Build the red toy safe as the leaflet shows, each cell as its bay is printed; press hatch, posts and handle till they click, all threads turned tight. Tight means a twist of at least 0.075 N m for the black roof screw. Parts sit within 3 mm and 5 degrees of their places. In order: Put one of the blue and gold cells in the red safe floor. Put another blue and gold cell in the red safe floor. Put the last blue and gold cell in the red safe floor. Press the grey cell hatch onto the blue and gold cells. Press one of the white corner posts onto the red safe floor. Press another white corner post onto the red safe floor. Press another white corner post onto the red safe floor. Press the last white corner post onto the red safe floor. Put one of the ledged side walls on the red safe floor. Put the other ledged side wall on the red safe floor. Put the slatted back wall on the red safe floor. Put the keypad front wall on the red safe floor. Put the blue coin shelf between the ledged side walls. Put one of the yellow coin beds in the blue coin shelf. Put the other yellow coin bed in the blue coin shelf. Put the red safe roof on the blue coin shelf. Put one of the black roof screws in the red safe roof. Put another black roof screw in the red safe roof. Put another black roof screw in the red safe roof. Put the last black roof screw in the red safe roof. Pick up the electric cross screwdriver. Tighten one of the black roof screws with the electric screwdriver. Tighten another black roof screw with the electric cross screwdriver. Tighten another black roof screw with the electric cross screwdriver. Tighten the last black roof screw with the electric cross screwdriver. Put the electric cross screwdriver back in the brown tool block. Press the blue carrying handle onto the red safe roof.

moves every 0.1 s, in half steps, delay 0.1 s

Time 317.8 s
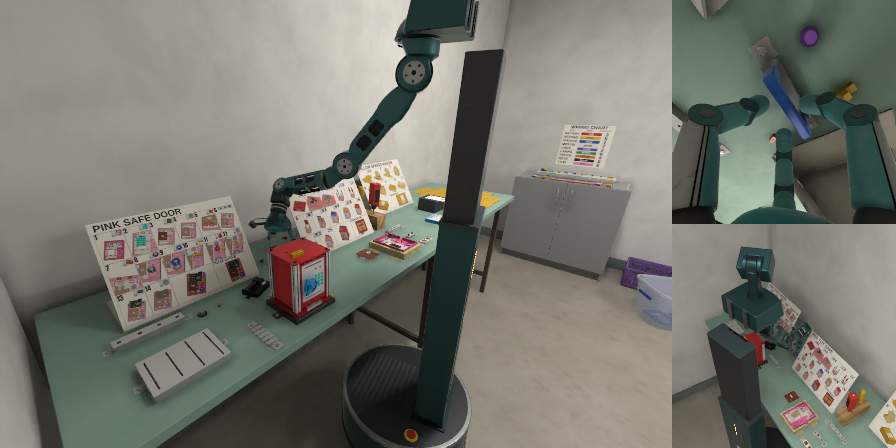C520 R445627515500600500523500597034t500475653i522513652m478513652e508543517

Rt500505500i496498500m504498500
Rt500505500i496498500m504498500
Rt500505500i496498500m504498500
Rt500505500i496498500m504498500
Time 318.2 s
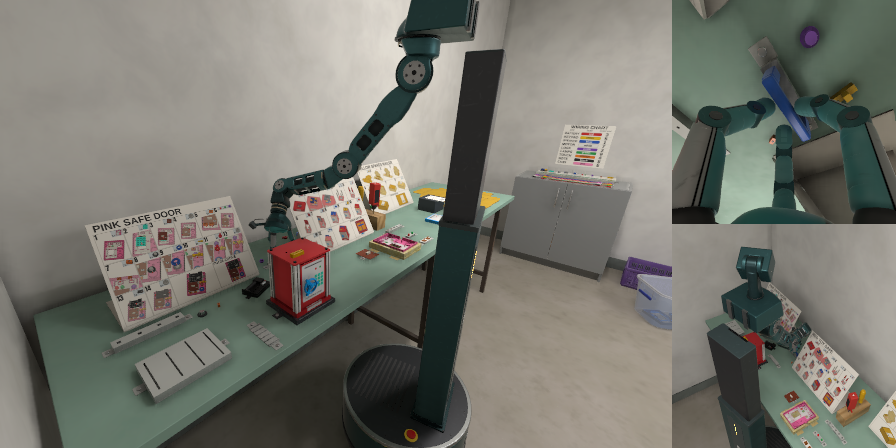C520 R445627515499600500523500597023t500482653i518510652m482510652e508543517

Rt500505500i496497500m504498500
Rt500500499i500500499m504498501
Rt500499499i500500499m504498500
Rm505497500
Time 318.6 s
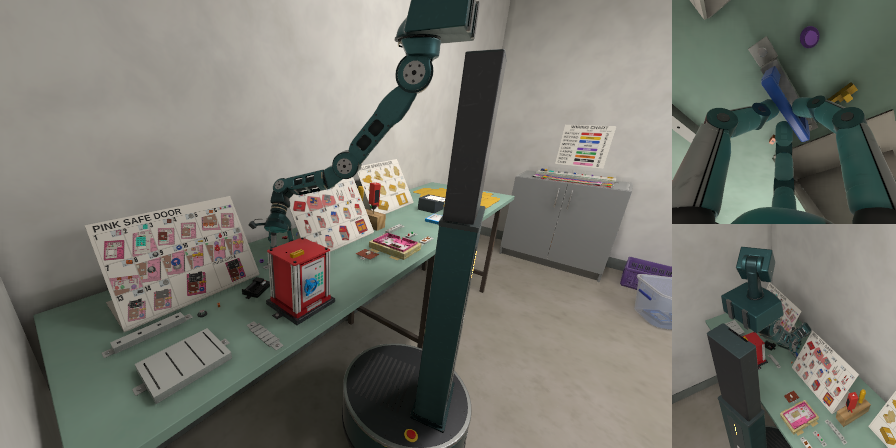C520 R445627515499600500523500597017t500485653i516509653m486508653e508543517

Rm506497499
Rt500505498i493496497m507496496
Rt500513494i483490491m516491489
Rt500520489i474485483m523486481
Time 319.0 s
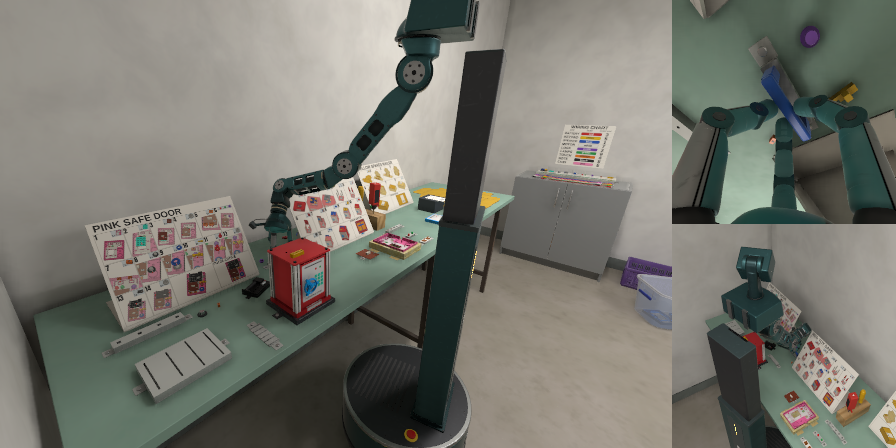C520 R445627515499600500523500597015t500485652i517510653m490506653e508543517

Rt500517490i473485482m523487482
R500498500
R502490500t500512493m520489485
R502480499
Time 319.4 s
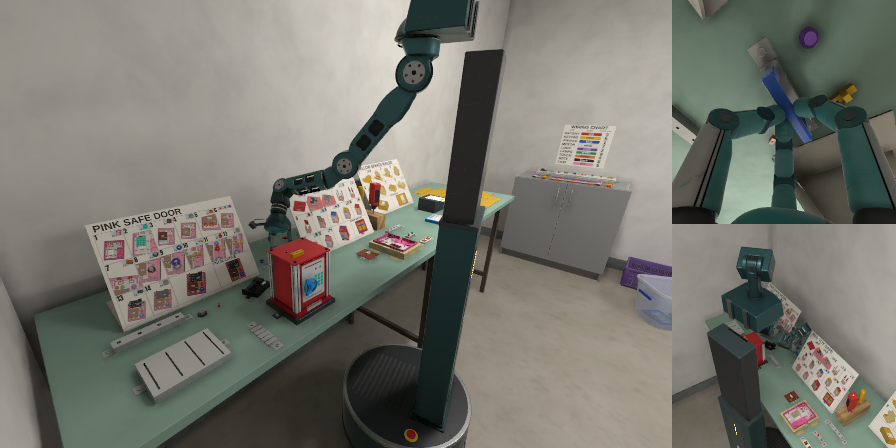C520 R445627515499600500523500597006t500493649i516510652m494504649e508543517

R503468495
R505458487502500500500
R512444468504498501500
R519434447503498503500
